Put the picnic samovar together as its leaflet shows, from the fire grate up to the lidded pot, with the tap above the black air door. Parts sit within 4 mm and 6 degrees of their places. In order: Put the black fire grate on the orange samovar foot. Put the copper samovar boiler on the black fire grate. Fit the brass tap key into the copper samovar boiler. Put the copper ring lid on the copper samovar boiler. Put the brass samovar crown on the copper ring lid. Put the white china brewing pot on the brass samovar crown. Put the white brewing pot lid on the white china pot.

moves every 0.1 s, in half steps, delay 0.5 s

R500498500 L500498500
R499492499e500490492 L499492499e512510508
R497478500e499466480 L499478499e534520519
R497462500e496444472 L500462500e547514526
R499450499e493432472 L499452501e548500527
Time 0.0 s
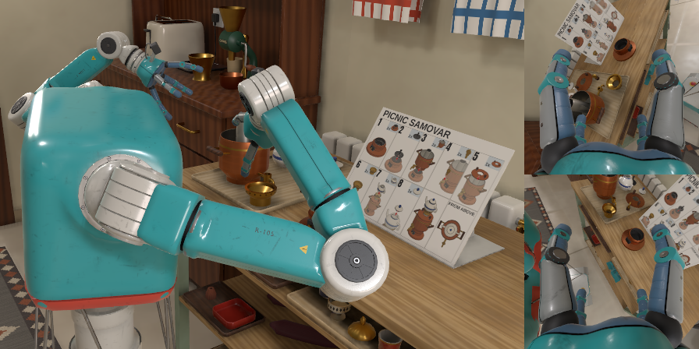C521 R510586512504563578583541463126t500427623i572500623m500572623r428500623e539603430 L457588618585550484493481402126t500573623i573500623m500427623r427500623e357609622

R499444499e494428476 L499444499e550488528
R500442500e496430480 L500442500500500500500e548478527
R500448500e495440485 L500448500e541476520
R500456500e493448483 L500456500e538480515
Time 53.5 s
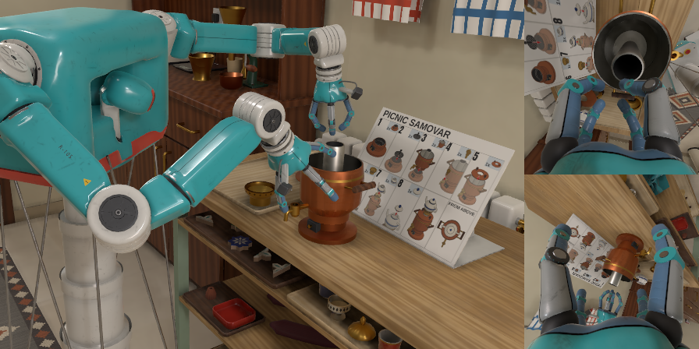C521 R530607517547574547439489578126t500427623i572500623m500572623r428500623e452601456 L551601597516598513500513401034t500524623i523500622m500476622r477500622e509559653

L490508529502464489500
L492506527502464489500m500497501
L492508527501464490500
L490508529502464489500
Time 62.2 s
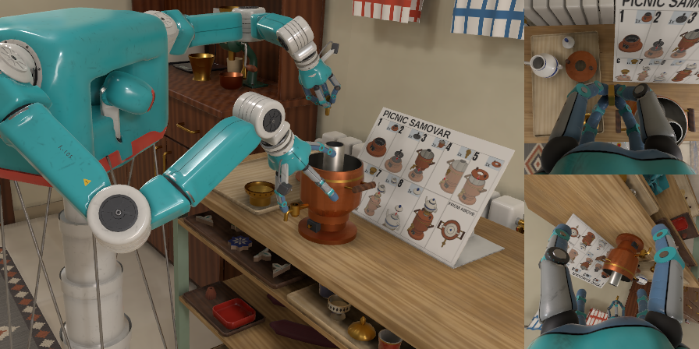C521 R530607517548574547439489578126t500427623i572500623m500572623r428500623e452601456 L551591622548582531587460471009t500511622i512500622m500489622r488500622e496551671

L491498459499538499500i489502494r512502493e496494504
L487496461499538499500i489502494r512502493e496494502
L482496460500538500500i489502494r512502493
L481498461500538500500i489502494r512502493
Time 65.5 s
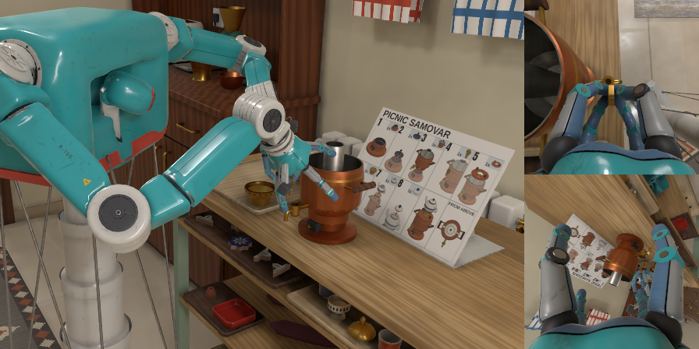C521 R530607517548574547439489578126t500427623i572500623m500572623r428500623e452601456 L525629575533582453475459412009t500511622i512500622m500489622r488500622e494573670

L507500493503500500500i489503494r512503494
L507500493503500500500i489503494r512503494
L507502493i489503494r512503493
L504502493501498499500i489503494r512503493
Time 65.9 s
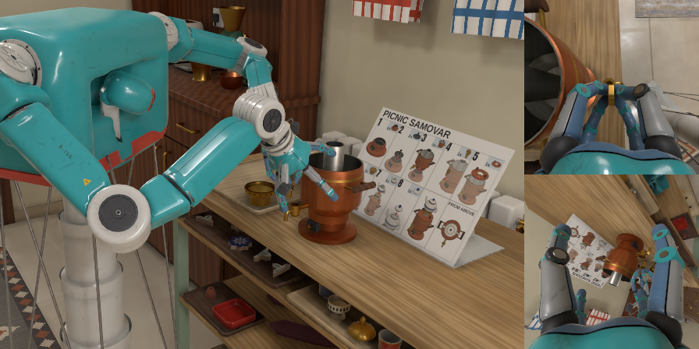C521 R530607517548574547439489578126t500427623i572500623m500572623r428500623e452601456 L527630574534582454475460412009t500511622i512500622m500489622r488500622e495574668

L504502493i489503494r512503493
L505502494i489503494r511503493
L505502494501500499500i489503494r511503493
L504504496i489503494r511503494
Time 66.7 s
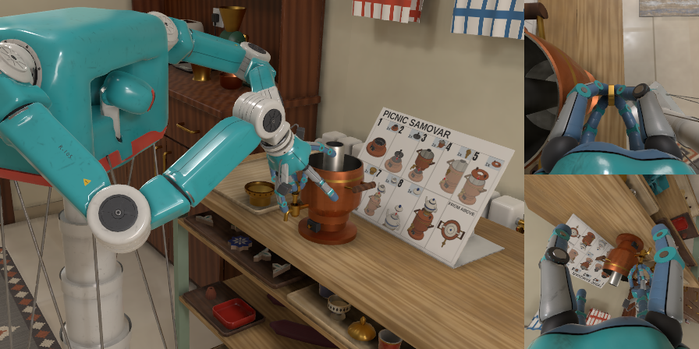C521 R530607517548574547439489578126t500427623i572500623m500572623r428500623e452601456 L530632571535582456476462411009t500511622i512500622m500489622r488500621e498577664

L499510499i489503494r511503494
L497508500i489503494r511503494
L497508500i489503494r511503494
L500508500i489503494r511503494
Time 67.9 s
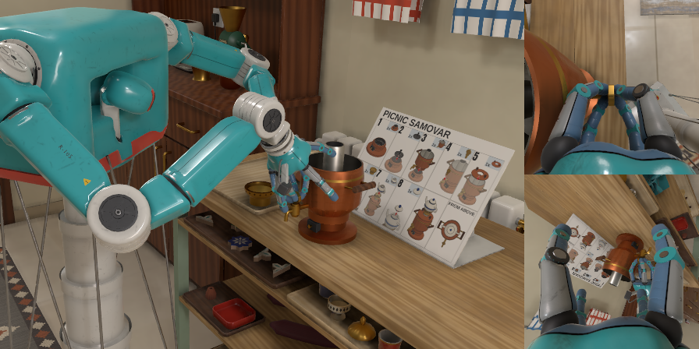C521 R530607517548574547439489578126t500427623i572500623m500572623r428500623e452601456 L530638570536582456476463410009t500511622i512500622m500489622r488500621e497580663

Lt500502500i502500500m500498500r498500500
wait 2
Lt500503500i503500500m500496500r496500500
L497500500504498496500t500504499i504500499m500495500
L497498500508498491500t500504500m500494501r495500501e505504491
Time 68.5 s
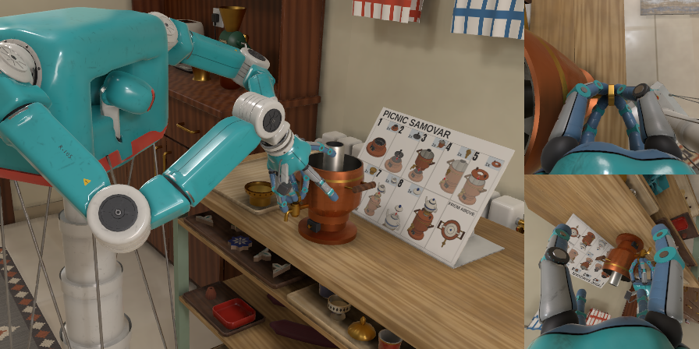C521 R530607517548574547439489578126t500427623i572500623m500572623r428500623e452601456 L530637570536582456476463410012t500512622i514500622m500487622r487500622e497580663

L496492499508500488500t500504501i503500501m500492502r492500502
L494482500508500488500t500503501m500495501r490500502
L492466503505500491500i502500502m500498501r497500502
L489450503
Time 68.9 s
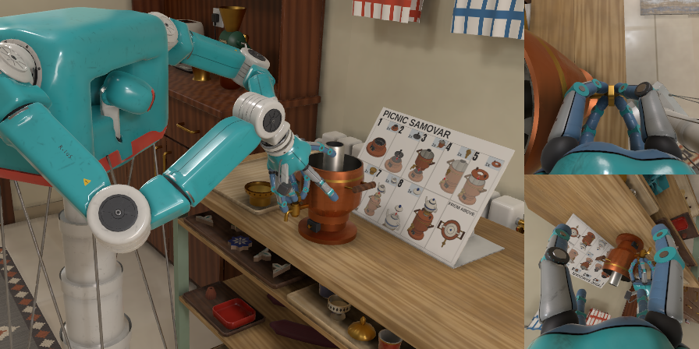C521 R530607517548574547439489578126t500427623i572500623m500572623r428500623e452601456 L530638570537583457476464410017t500516622i516500622m500485621r485500621e497581663

L488440505t500501500i501500500r502500500
L486434506i501500500r501500500
L491422508
L496418513501496501500e509442511
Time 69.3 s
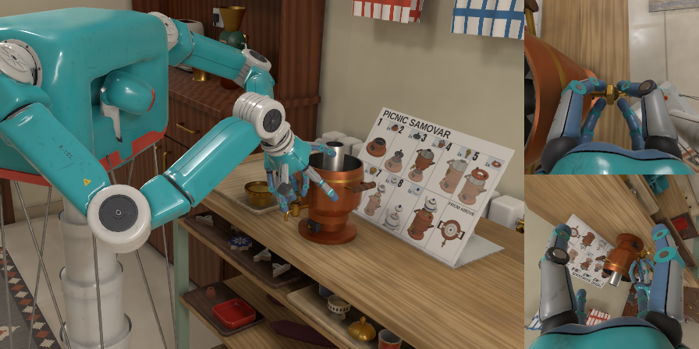C521 R530607517547574547439489578126t500427623i572500623m500572623r428500623e452601456 L529634571543582462474471408027t500520623i520500623m500479623r478500623e498580662

L511430542499484504500
L525452574498474509500
L531474592498468509500
L532486596498464509500
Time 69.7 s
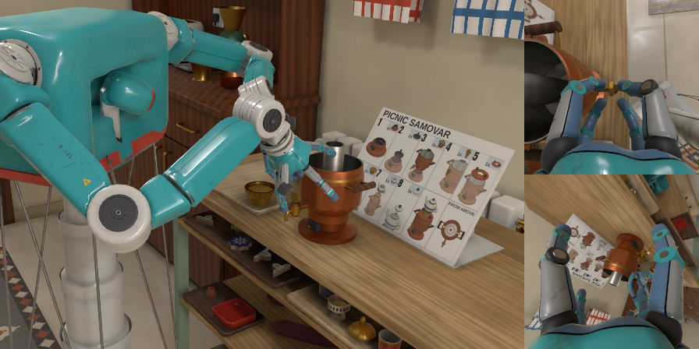C521 R530607517548574547439489578126t500427623i572500623m500572623r428500623e452601456 L527620572543582462474471408028t500520623i521500623m500479623r479500623e499573664

L532496596498464511500
L534498597496464510500
L532498596498464509500
L532498596499464507500
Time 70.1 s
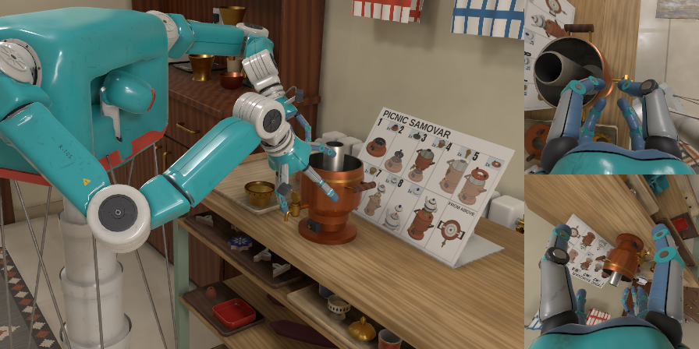C521 R530607517547574547439489578126t500427623i572500623m500572623r428500623e452600456 L531609585545583468491468406028t500520623i521500623m500479623r479500623e494560673

L534498594499464507500
L532498593499464507500
L532498593499464507500
L531500595500464508500
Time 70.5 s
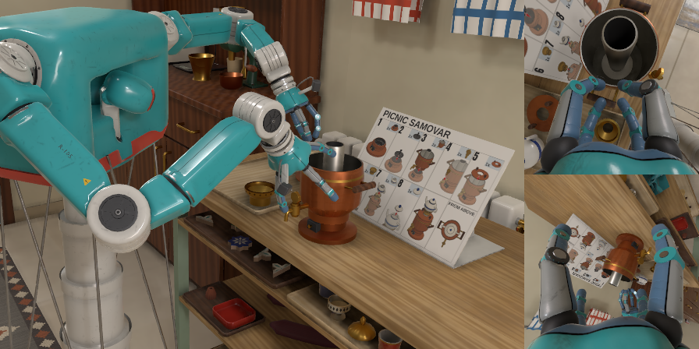C521 R530607517547574547439489578126t500427623i572500623m500572623r428500623e452600456 L539609606546586478518467408028t500520623i521500623m500479623r479500623e483551682

L532504593500464508500
L532510593500464506500
L530526586500468506500e501498499
L525542574500472506500e507512498
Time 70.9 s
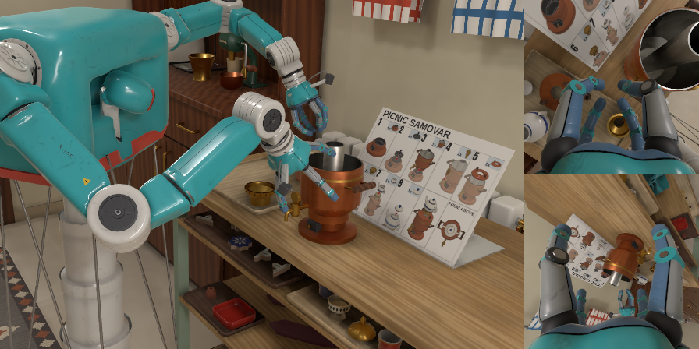C521 R530607517548574547439489578126t500427623i572500623m500572623r428500623e452600456 L546609627546588490544467417028t500520623i521500623m500479623r479500623e476544686

L521550554500478503500
L513556539500484503500
L509560526501490501500
L505562518500494500500
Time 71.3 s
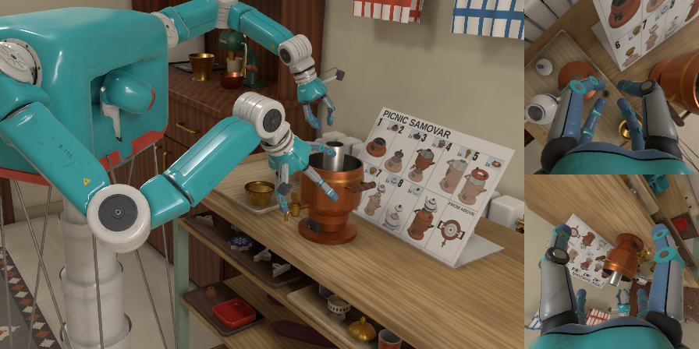C521 R530607517548574547439489578126t500427623i572500623m500572623r428500623e452601456 L553612647542591501566470431028t500520623i521500623m500479623r479500623e474542687

L503566511500496500500
L503564505
L501558501
L500544500
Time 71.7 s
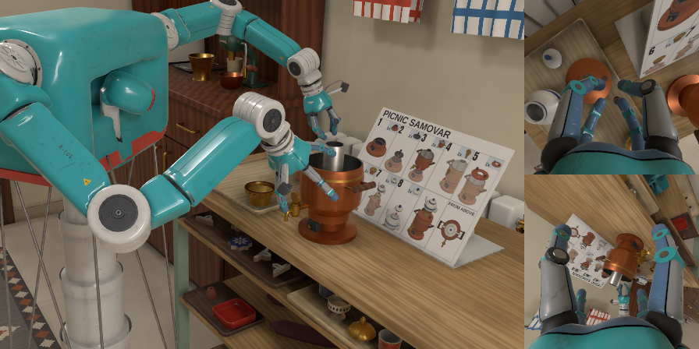C521 R530607517548574547439489578126t500427623i572500623m500572623r428500623e452601456 L557624656540592506575471440028t500520623i521500623m500479623r479500623e477549686

L497524500
hold
L500498500
hold
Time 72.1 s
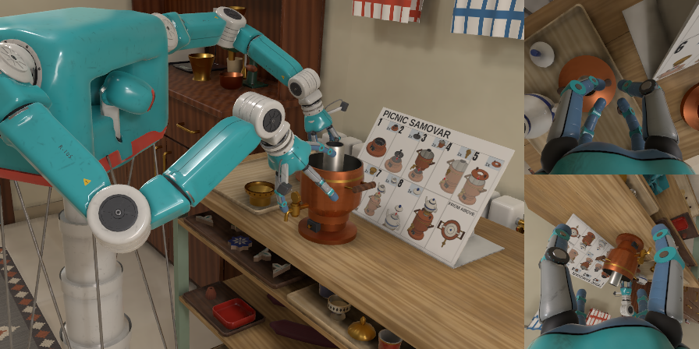C521 R530607517548574547439489578126t500427623i572500623m500572623r428500623e452601456 L558638658539592507576472441028t500520623i521500623m500479623r479500623e480557685

L499500501
L499516507
L499534513
L501544511
L503544508
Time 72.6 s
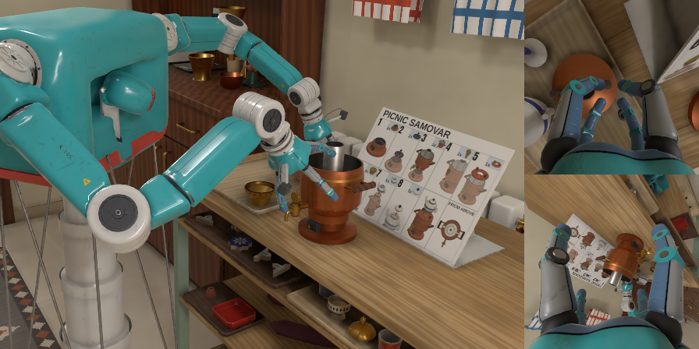C521 R530607517548574547439489578126t500427623i572500623m500572623r428500623e452601456 L558642658540592507576472441028t500520623i521500623m500479623r479500623e480560684

L504540504
L504536501
L501522501
hold
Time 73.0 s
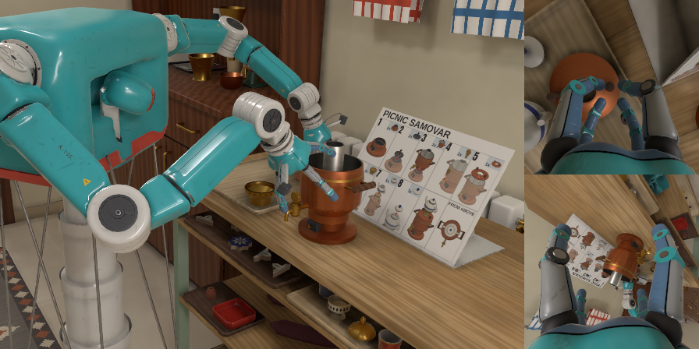C521 R530607517548574547439489578126t500427623i572500623m500572623r428500623e452601456 L558649660539592507576472441028t500520623i521500623m500479623r479500623e481564683

hold
Lt500497501i495500500m500505500r505500500
Lt500489501i489500500m500511500r511500500
Lt500495498i491500496m500509496r509500496
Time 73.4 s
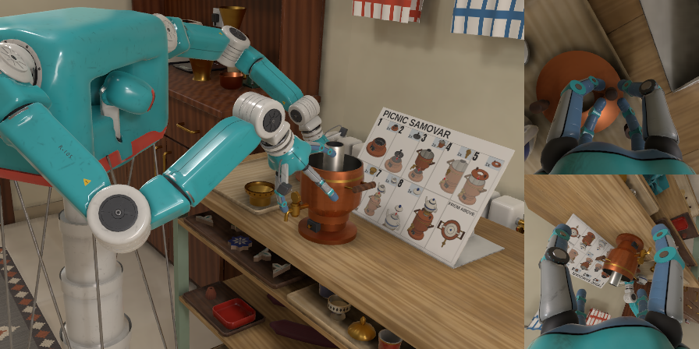C521 R530607517548574547439489578126t500427623i572500623m500572623r428500623e452601456 L559656661539592507576472441028t500520623i521500623m500479623r479500623e482568682

Lt500497499i497500499m500504499r504500499
Lt500495498i495500498m500506497r507500497
Lt500486494i483500492m500518491r518500491
Lt500479488i472500483m500528482r528500482
Lt500477485i470500478m500531478r531500478
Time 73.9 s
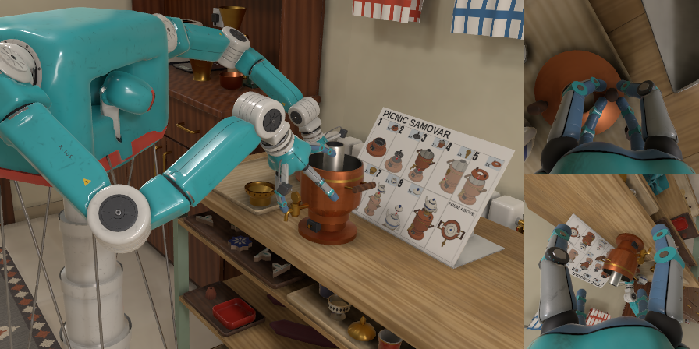C521 R530607517548574547439489578126t500427623i572500623m500572623r428500623e452601456 L559656661540592507576472441017t500515624i515500624m500485624r484500624e482569682

L500494500i471500479
L504486496
L508478491t500479486
L511474488
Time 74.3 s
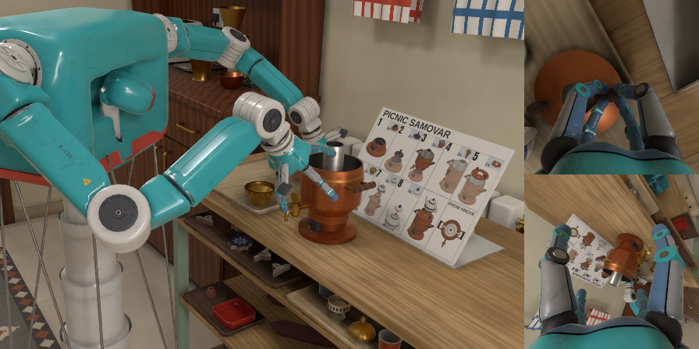C521 R530607517548574547439489578126t500427623i572500623m500572623r428500623e452601456 L559657661539592507576472441013t500513623i513500623m500487623r486500623e482569682

L512472489
L511470491501500499500
L509474492
L505482494
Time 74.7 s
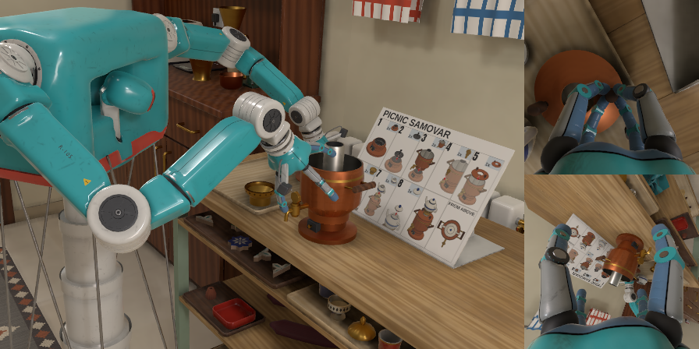C521 R530607517548574547439489578126t500427623i572500623m500572623r428500623e452601456 L560655660539592507576472441012t500512623i512500622m500487623r487500623e482568681

hold
hold
hold
hold
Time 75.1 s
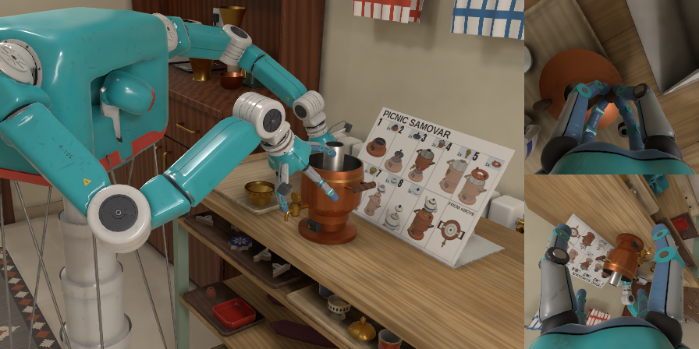C521 R530607517547574547439489578126t500427623i572500623m500572623r428500623e452601456 L562650658540591507576472441012t500511622i512500622m500487623r487500623e483567681

L499470501
L499442501
L499412501
L499396499
L501386493
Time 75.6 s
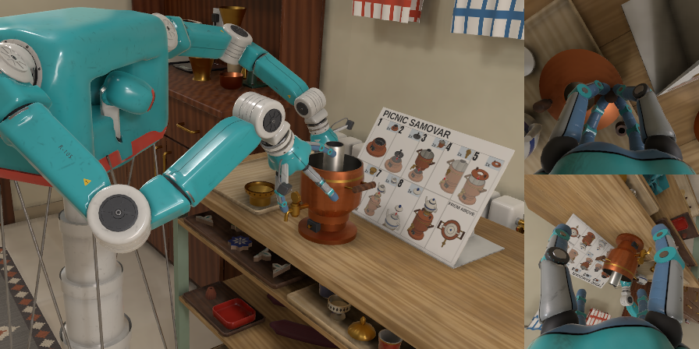C521 R530607517548574547439489578126t500427623i572500623m500572623r428500623e452601456 L563649657540591507576471441012t500511622i512500623m500487623r487500623e484567681

L501386484501498501500
L500390467503496503500t500480488i471499478m500531477r530499479
L500398449503494503500e516470488
L499418426502492504500e530484479
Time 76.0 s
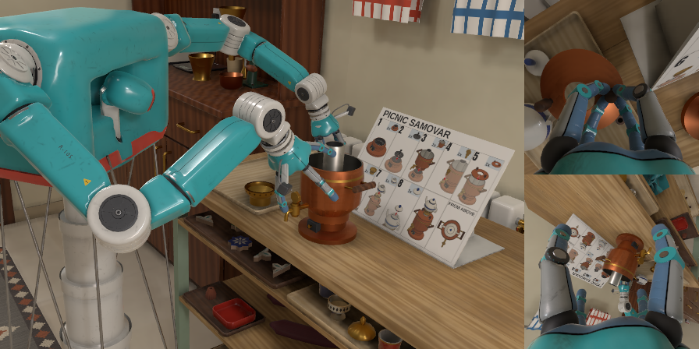C521 R530607517547574547439489578126t500427623i572500623m500572623r428500623e452601456 L563633657540591507576471441012t500511622i512500623m500486623r487500623e481557684

L499438408502490504500e549508466
Re499496499 L499460397503488505500e560524454
L501470391502488504500e566526444
L498480388503488505500t500480487i471499478r530499479e570526431
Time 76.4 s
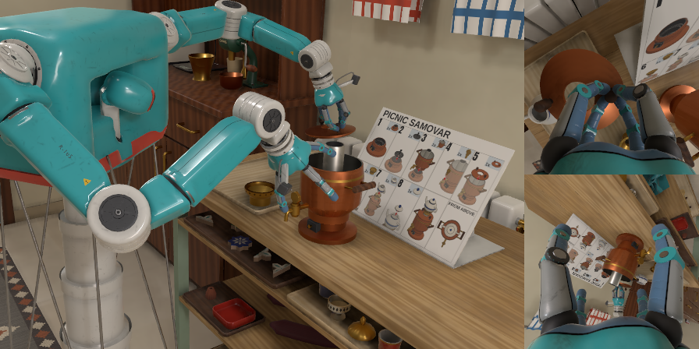C521 R530607517548574547439489578126t500427623i572500623m500572623r428500623e452600456 L563610650539592509578473443012t500511622i512500622m500487623r487500623e482548683

Re501504501 L498476388502488504500i471499478r530499479e568520424
L497476387502488504500i471499478r530499479e566516414
L498478388503488505500i471499478r530499479e561514407
L501476388502488504500i471499478r530498478e554506404
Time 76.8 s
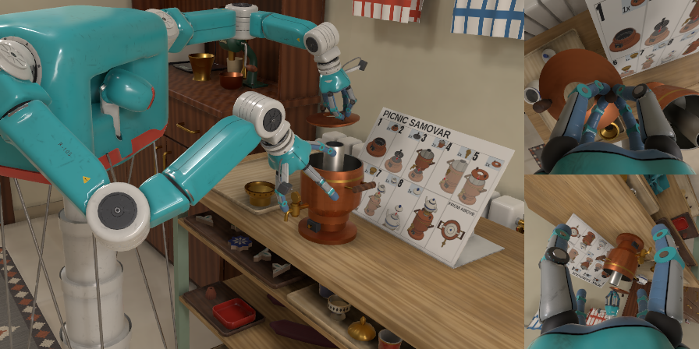C521 R530608517547574547439489578126t500427623i572500623m500572623r428500623e452600455 L562601629534593512583476450012t500511623i512500622m500486623r487500623e494551674

L497482390500488506500i471498478r530498478e547502400
L496488397500490506500i471498478r529498478
L496498408500490503500i471498478r529498479e528496412
L498514434501492501500i471498478r529498479e516492437
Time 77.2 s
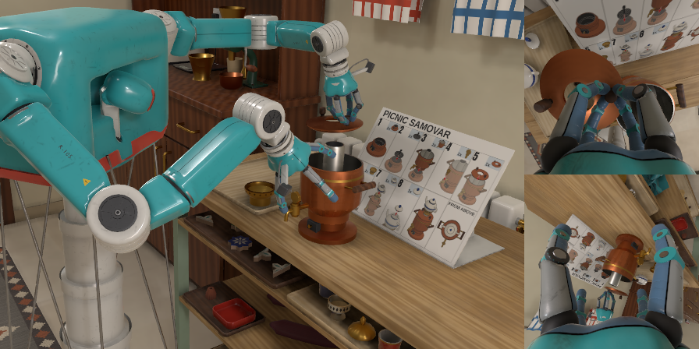C521 R530607517548574547439489578126t500427623i572500623m500572623r428500623e452600456 L562597605530594516588480457012t500511623i512500622m500486623r487500623e507555656

L496524459i471498478r529498479e509498460
L498518482i471498478r529498479
Li471498478r529498479
L497498500499500501500i471498478m500532476r529498479
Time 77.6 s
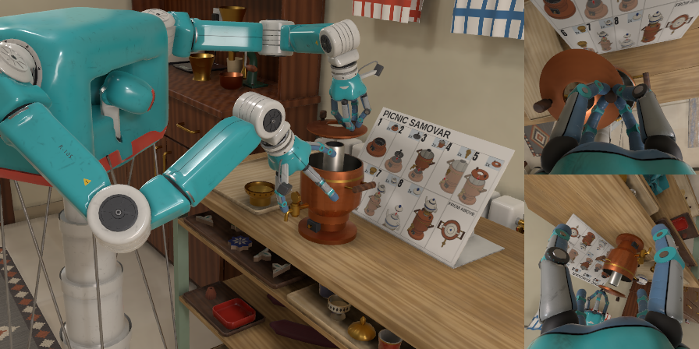C521 R530607517548574547439489578126t500427623i572500623m500572623r428500623e452600456 L562595582524595519592483465012t500511623i512500622m500487623r487500623e515555635

Li471498478r529498479
Li471498478r529498479
Li471498478r529498479
L496498499i471498478r529498479
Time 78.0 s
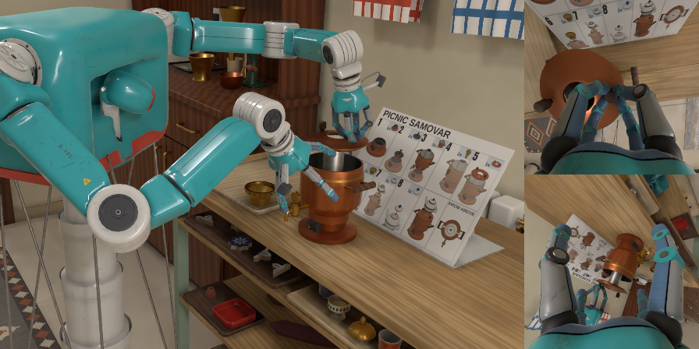C521 R530607517547574547439489578126t500427623i572500623m500572623r428500623e452600456 L562599577524595520593484466012t500511623i512500622m500486623r487500623e517555630

L494502497i471498478r529498479
L493506496501500501500i471498478r529498479
L493506496500500503500i471498478r529497479
L493506499t500481488i471497478r529497479
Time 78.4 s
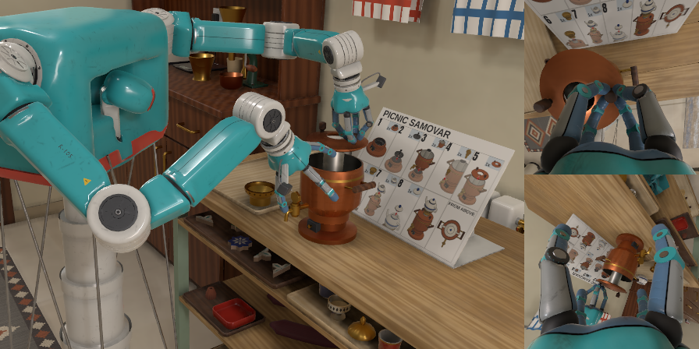C521 R530607517547574547439489578126t500427623i572500623m500572623r428500623e452600456 L562600577523595519593484466012t500511623i512500622m500487623r487500623e517555630

L494506500i471497478r529497479
L497506500i471497478r529497479
L499508499i471497478r529497479
L499508501i471497478r529497479
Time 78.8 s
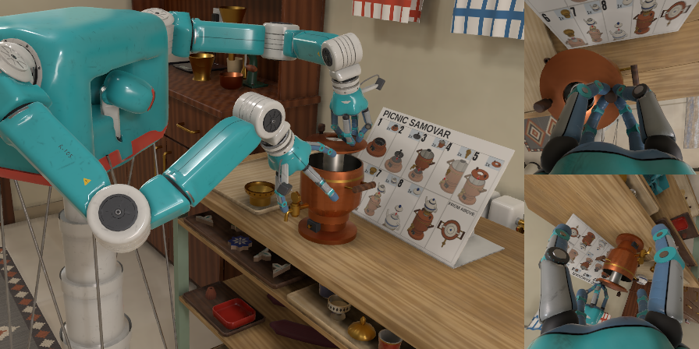C521 R530607517547574547439489578126t500427623i572500623m500572623r428500623e452600456 L561601576522596519593485466012t500511623i512500622m500487623r487500623e517556630

L499506501i471497478r529497479
L497506500i471497478r529497479
L497506500i471497478r529497479
L497506500i471497478r529497479
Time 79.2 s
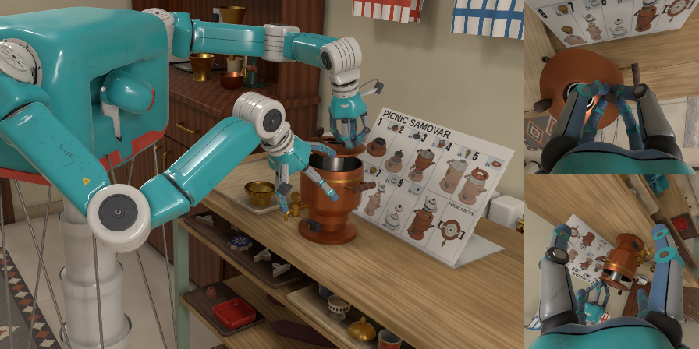C521 R530607517547574547439489578126t500427623i572500623m500572623r428500623e452600456 L561604576522596519593485466012t500511623i512500622m500487623r487500623e516557630

L497506500i471497478r529497479
L497508500i471497478r529497479
L497508500i471497478r529497479
L499508501i471497478r529497479
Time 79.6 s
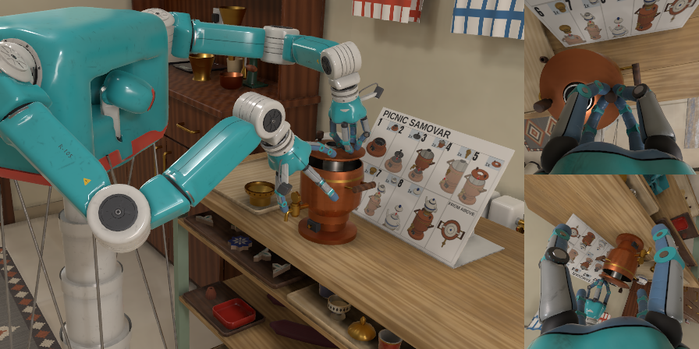C521 R530607517547574547439489578126t500427623i572500623m500572623r428500623e452600456 L561606576522596519593485466012t500511623i512500622m500487623r487500623e516558630

L499506501i470497478r529497479
L497506500i470497478r529497479
L497506500i470497478r529497479
L497506500i471497478r529497479
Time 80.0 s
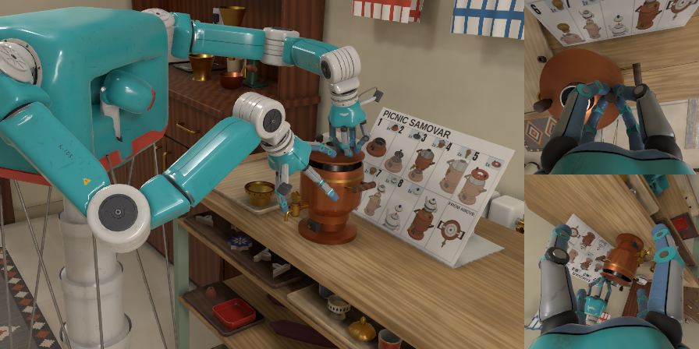C521 R530607517547574547439489578126t500427623i572500623m500572623r428500623e452600456 L561608576522596519593485466012t500511623i512500622m500487623r487500623e516559630

L497506500i471497477m500532475r529497479
L497508500i471497477r529497479
L497508500i471497477r529497479
Li471497478r529496479
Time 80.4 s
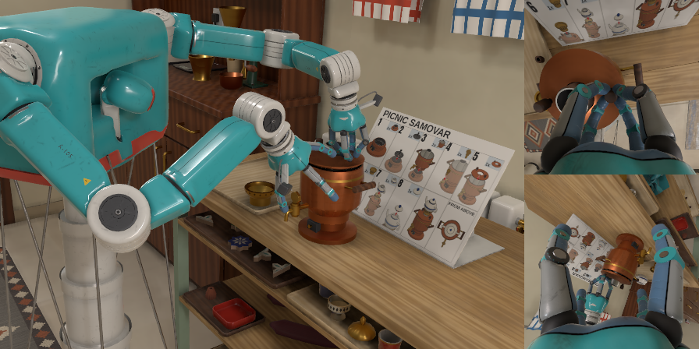C521 R530607517547574547439489578126t500427623i572500623m500572623r428500623e452600456 L561611576522596519593485466012t500511623i512500622m500487623r487500623e516561630

Li471497478r529496479
Li471497478r529496479
Li471497478r529496479
L497496500i471496478r529496479
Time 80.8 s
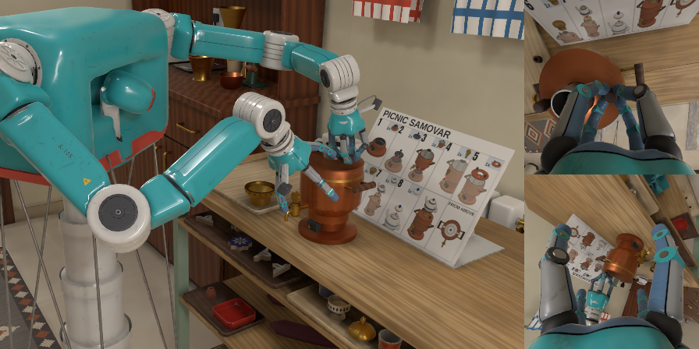C521 R530607517547574547439489578126t500427623i572500623m500572623r428500623e452600456 L561613576522596519593485466012t500511623i512500622m500487623r487500623e516562630

Li471496478r529496479
Li471496478r529496479
Li471496477r529496479
L499498501t500484490i474498482m500529479r526498483
Lt500493496i488498494m500513493r512498494
Lt500501500i501500500m500499500r499500500
Lt500502500i502500500m500498500r498500500
Lt500503500i503500500m500497500r498500500
Lt500503500i503500500m500497500r497500500
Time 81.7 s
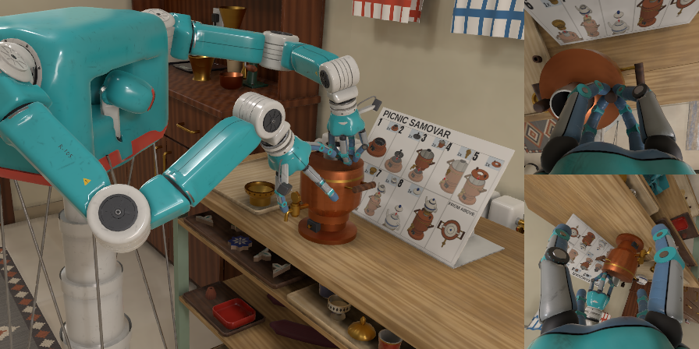C521 R530607517548574547439489578126t500427623i572500623m500572623r428500623e452600456 L561613576522596519593485466013t500512623i513500623m500486623r486500623e516562630

Lt500504500i504500500m500496500r496500500
Lm500498500
Lt500502500r498500500
L499496499
L499494499t500501500
L497478500
